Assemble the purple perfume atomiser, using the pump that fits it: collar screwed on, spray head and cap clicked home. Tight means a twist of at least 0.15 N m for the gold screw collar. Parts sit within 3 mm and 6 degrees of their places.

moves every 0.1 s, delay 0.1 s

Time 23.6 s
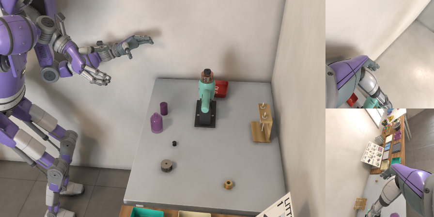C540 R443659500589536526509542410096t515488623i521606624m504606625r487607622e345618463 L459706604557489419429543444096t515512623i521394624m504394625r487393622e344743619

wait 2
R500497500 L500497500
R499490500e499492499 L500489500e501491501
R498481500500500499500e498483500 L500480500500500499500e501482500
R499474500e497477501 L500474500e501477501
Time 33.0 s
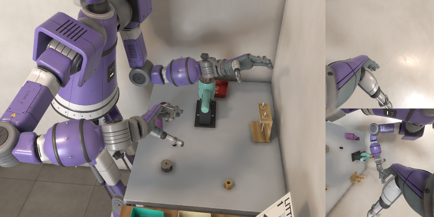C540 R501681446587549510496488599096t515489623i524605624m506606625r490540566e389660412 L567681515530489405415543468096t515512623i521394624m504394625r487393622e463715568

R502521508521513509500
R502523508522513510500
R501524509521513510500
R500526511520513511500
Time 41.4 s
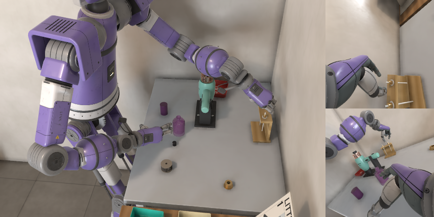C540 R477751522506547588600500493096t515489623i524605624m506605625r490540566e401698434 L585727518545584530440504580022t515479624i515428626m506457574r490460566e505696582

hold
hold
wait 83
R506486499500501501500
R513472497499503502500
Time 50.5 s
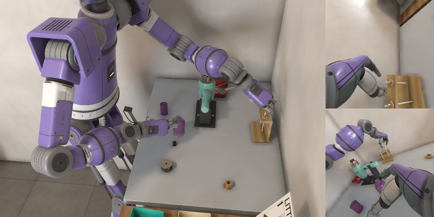C540 R486739519513549586599503484096t515489623i524605624m506605625r490540566e408694429 L585728518545584530440504580022t515479624i515428626m506457574r490460566e505696583

R523534494501507498500
R514527496501505498500 L500499500
R507516498
hold
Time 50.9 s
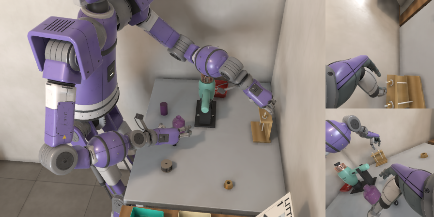C540 R497749517523547585596500474096t515489623i524605624m506605625r490540566e407703440 L585728518545584530440504580022t515479624i515428626m506457574r490460566e505696583

hold
hold
hold
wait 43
R502504507t500509501i500493501m500496500 L500508500t500496500i500505500
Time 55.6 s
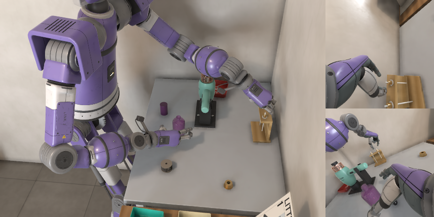C540 R497751517524547585596500473096t515489623i524605624m506605625r490540566e406703441 L585728518545584530440504580022t515479624i515428626m506457574r490460566e505696583

R504508514t500515501i500487501m500490500 L500516501t500495500
R505510519t500516501i500486501m500488500 L500518502i500505500
R505510519t500513500i500489500m500488500 L500513501t500496500i500506500
R504509517t500514500i500489500m500488500 L500509500t500496500
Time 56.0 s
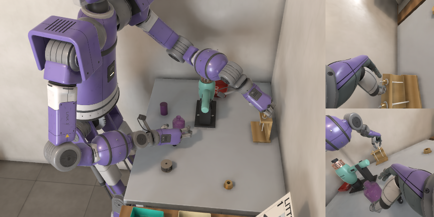C540 R499754523524547585596500473073t515504624i524591626m506594625r490540566e408706446 L585734518545584530440504580014t515474624i516433626m506457574r490459566e504697582

R504508513t500514500i500489500m500488500 Lt500496500i500506500
R502504507t500506500i500489500m500488500 Lt500496500i500506500
R500501502t500498500i500495500m500488500 Lt499496500i500506500
Ri500500499m500495500 Lt500496500i501506500
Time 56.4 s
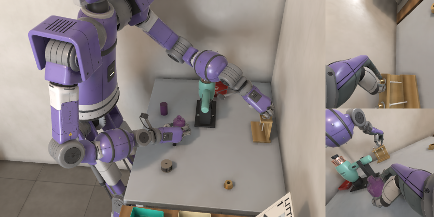C540 R500757528524547585596500473049t515516624i524579626m506580625r490540566e409709452 L585735518545584530440504580006t515469624i516440626m506457574r490459566e503697582

Rt500504500i500499500m500501500r500500499 Lt500496500i501506500
Rt500513499i499496500m500501499r500500497 Lt500499500i500504500
R500498500t501516498i499493499m500496498 Lt501494498i501507497m500500499r500500499
R501487498500501500500i499493499m500493498r500500497 Lt501488496i502512495m500500497r500500497
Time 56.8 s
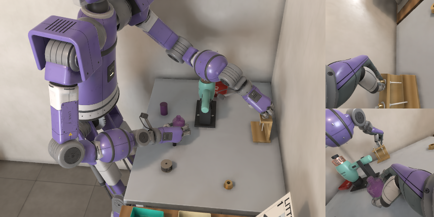C540 R500757528524547585596500473048t515516624i524578626m506579625r490540565e409709452 L585735518545584530440504580003t515468625i516444627m506457574r490459566e503697582

R503475493500503500500t501513498i499490499m500490498r500500497 L500498501t502485495i503514494
R508474478500509500500r500500497 L500487500t501486495m500500497r500500497
R513480463500516500500t502514498m500492499r500500497 L500475500t501485495i502515494m500500497r500500497
R516489455500519500500i500493499r500501497e479499510 L500467500t501486496m500500497r500500497
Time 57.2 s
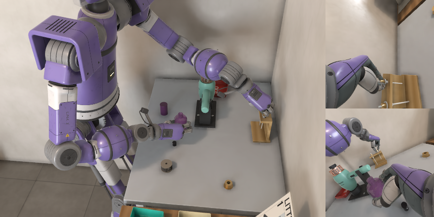C540 R503748521532547582593500463046t514516624i523577626m506577625r490540561e407707448 L585731518545584530440504580000t515466624i517445626m506457571r490459562e504697582

R518496452500521499500e482502516 L500463500m500500497r500500497
R519500451500522499500r500501497 L499462499
R518505451500522500500 L493466497501502500500m500500497r500499497
R517511456500520500500 L478477491500508500500
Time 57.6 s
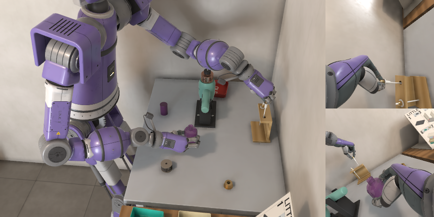C540 R512746500556547568577500436046t515516624i524577626m506577625r490542557e399708454 L584715518545584530440504580001t515466624i516445626m506456567r490459559e508693583

R514519462500517500500r500501499 L463490484500513500500m500500497
R508524477500511500500 L454500481500516500500m500500497r499499499
R503523491500505500500 L452503480500517501500
R501515498 L451504479500518501500m500499498r500499499
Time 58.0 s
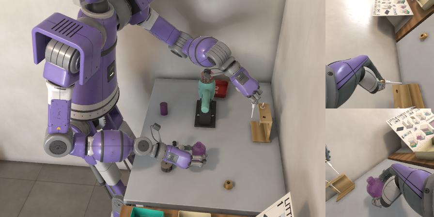C540 R518754486569547555562500422046t515516624i524577626m506577625r490543556e399711467 L568711510551584520458504591001t515466624i516445626m506456564r490458557e506694586

L452504479500517500500
L451505479500517500500
L451505479500517501500
R500500501 L452505479500517501500
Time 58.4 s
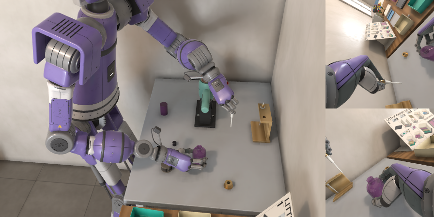C540 R518757485569547555562500422046t515516624i524577626m506577625r490543556e399712471 L547713500554584506483504598001t515466624i516445626m506455563r490457556e502697588

L451505479500518500500
L453504480500517500500
L455505480500517501500
L467509485500512501500
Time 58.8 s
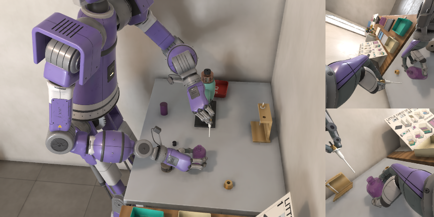C540 R518757485569547555562500422046t515516624i524577626m506577625r490543556e399712471 L528715491554584494506503600001t515466624i516445626m506455563r490457556e498700587

L479513491500507501500
L491510496500504500500
hold
hold
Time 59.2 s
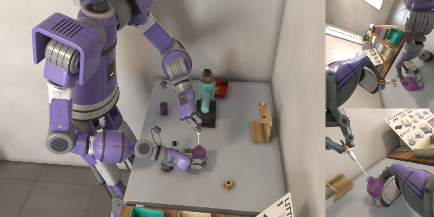C540 R518757486569547555562500422046t515516624i524577626m506577625r490543556e399712471 L518719486552584487519503598001t515466624i516445626m506455562r490457556e496702585

hold
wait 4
L501504501498500500500
L502510502497500500500
L501516502
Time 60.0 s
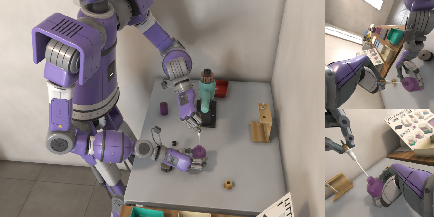C540 R518757485569547555562500422046t515516624i524577626m506577625r490543556e399712471 L518720486552584486520504598001t515466624i516445626m506455562r490457556e496702586

L500520501499500500500
L500526500
L500529500
L500525500
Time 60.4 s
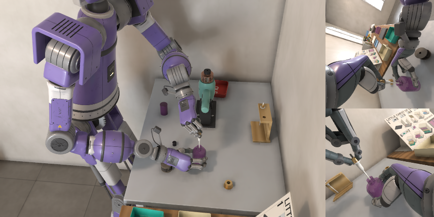C540 R518757485569547555562500422046t515516624i524577626m506577625r490543556e399712471 L518729486552584484520506598001t515466624i516445626m506455562r490457556e492703589

L500520500t503485495
L500517500
L500514500
L500508500
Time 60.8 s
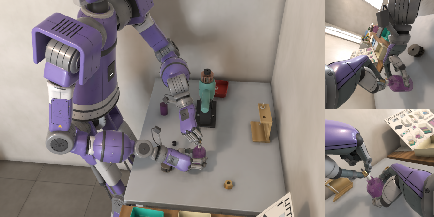C540 R518757485569547555562500422046t515516624i524577626m506577625r490543556e399712471 L519738486552584484520506598001t515466624i516445626m506455562r490457556e489704590

L500502500
hold
hold
L500500500501501500500t500493498i501507498
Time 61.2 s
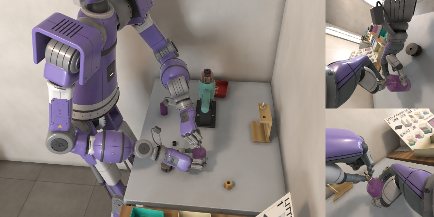C540 R518757485569547555562500422046t515516624i524577626m506577625r490543556e399712471 L518741486552584484520506598001t516466624i516445626m506455562r490457556e489705590

Lt499500500i500501500
L500500500501502500500t500501500i500499500
L500500500502502500500t500502500i500499500
L500500500502502500500t501502500i500498500
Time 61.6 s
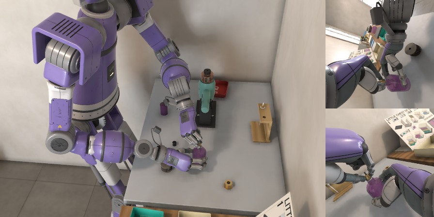C540 R518757485569547555562500422046t515516624i524577626m506577625r490543556e399712471 L518741486552584484522505598003t515468624i516443626m506455562r490457556e490704590

L500498500501502499500t501502500i500497500
L500491501t500508500i499490499m500501504r500501504
L500483500t499513500i499485499r500501505
L500476499499499501500t499515500i499483500m500501508r500501505
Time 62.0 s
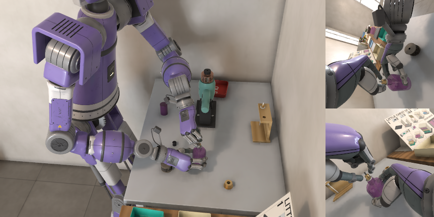C540 R518757486569547555562500422046t515516624i524577626m506577625r490543556e399712471 L518738487553584484524503597012t516473624i516437626m506456565r490458558e491703590

L500473500499498501500t500509500m500500505r500501505
L500476500498497501500t500503500i500495500m500500506r500501505
L500482500498497501500m500500504
L500490500499498500500
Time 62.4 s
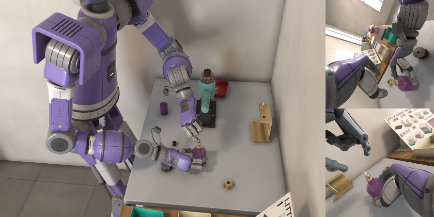C540 R518757485569547555562500422046t515516624i524577626m506577625r490543556e399712471 L518728486552584484521505598030t515484624i515423626m506456571r490459564e494702589

hold
hold
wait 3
Lt500503501i501495501m500500505
Lt500511501i503486501m499495522
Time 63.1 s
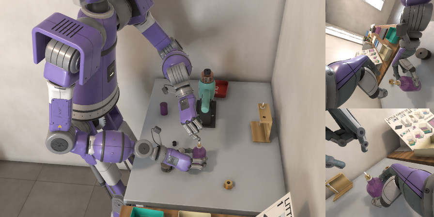C540 R518757485569547555562500422046t515516624i524577626m506577625r490543556e399712471 L518726486552584484520506598029t515484625i515423625m506457574r490459566e494702589

Lt500521500i505479500m498473543
Lt500523498i506480499m499448544
Lt500517497i506485497m500445526
Li504493498m502465506
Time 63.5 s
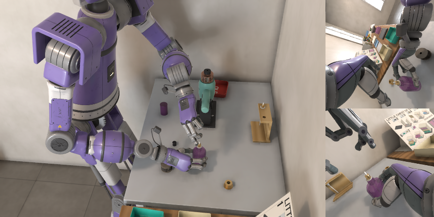C540 R518757485569547555562500422046t515516624i524577626m506577625r490543556e399712471 L518726486552584484520506598082t515507624i521399626m504420624r490459566e494702589

Li502497499m502484499
Lm501494500
hold
hold
hold
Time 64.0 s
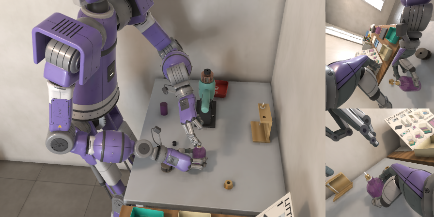C540 R518757485569547555562500422046t515516624i524577626m506577625r490543556e399712471 L518726486552584484520506598096t515512623i524394624m506394625r490459566e494702589

hold
L509509490500494506500t500489502i500509502m500505500
L518518480500488512500t500484502i500515502m500511500
L525525472500484516500t500491501i500514501m500512500
L529528468500481518500t500495500i500503500m500512500
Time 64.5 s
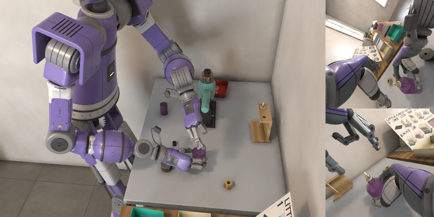C540 R518757486569547555562500422046t515516624i524577626m506577625r490543556e399712471 L522730482546588489510508599087t515503624i524403626m506399625r490459566e494704583

L531530466500479519500t500497500i500502500m500505500
L532531465500479519500t500499500i500498500m500499500
L531531466500480518500t500495501i500503500m500501500
L529531469499481517500t500499500i500500499m500502500
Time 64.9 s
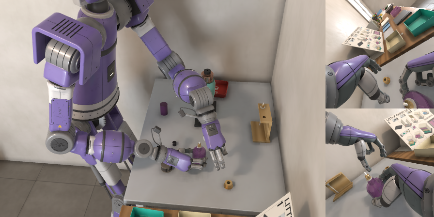C540 R518757485569547555562500422046t515516624i524577626m506577625r490543556e399712471 L535744469520598499478506597074t515497625i524409626m506408625r490459566e494704561

L521529477499485513500t500501500i500499500m500500499
Rm499494499 L512524487500491507500t500496500i499500500m500502500e509486477
L506514494500496503500t500500499i500502500m500501500e508490491
L503504499t500497500i500502500m500503500
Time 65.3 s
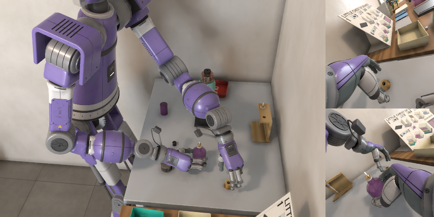C540 R518757485569547555562500422046t515516624i524577626m506577625r490543556e399712471 L543756458500600501457499590072t515496625i524408626m506409625r490459566e498697544

Lt500502500m500501500
hold
L500501501t500498500i500502500m500503500
L500507501t500491500i500507500m500508500e503498501
L500513500t500490500i500510500m500512500e505496500
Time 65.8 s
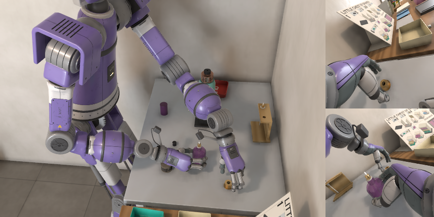C540 R518757486569547555562500422046t515516624i524577626m506577625r490543556e399712471 L544758458500600500456499590069t515495625i524411626m506412625r490459566e498697544

L501514500t500490500i500510500m500512500e504496498
L500511500t500490500i500511500m500512500e502498498
L500506500t500491500i500512500m500512500e501499499
Lt500490500i500513500m500512500
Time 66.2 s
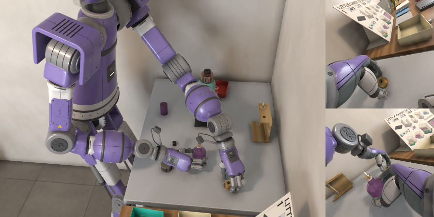C540 R518757486569547555562500422046t515516624i524577626m506577626r490543556e399712471 L544762459500600500456499590046t515484625i524421626m506425625r490459566e500695543

Lt500489500i500507500m500505500
Lt500496500i500507500m500504500
Lt500499499i500503499m500502499
Lt500494498i499505499m500506498r500500499
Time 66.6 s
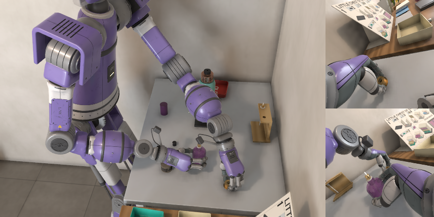C540 R518757486569547555562500422046t515516624i524577626m506577626r490543556e399712471 L544763459500600500456500590023t515473625i524434626m506435626r490459566e500695543

Lt501488496i499505498m500507497r500500497
L500498500t501487497
L499486501i500505498m500508497r500500497e506499509
L497473503500501500500r500500497e509500517
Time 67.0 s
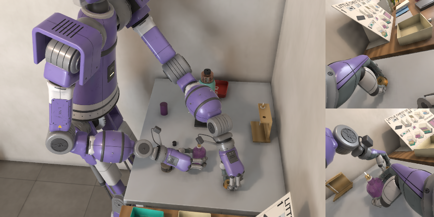C540 R518757486569547555562500422046t515516624i524577626m506577626r490543556e399712471 L544763459500600500456499590021t515473624i523437625m506436625r490459563e500695543

L492463510500503500500t501487497i499506499e508503525
L486458517500505500500t501485496m499509496r500500497e508504532
L481459523500506500500t501484496i498508498
L477462527500507501500t502483495i499509497m500508497r500499497
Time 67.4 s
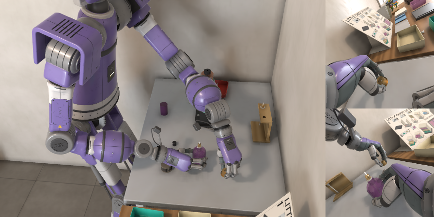C540 R518757485569547555562500422046t515516624i524577626m506577626r490543556e399712471 L541748463501600500460500592020t515472624i524437626m506438625r490459560e504696554

L475464530500507501500
L473468531500506501500r500499498
L471475534501506501500
L472485534501506501500
